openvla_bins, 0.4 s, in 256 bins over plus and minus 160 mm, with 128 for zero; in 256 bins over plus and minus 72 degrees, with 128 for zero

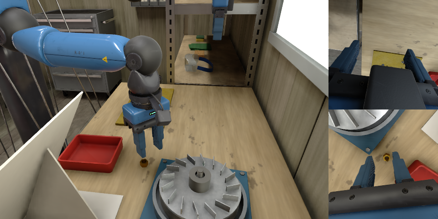R -36 90 532, 3 86 50, -81 31 -50, 38. L 194 -281 809, 2 86 50, -16 50 -85, 94. Base. Camera 424, -2 -86 -50

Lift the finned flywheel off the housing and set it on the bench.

179 130 72 128 133 131 163 128 128 128 128 128 128 255 128 128 128
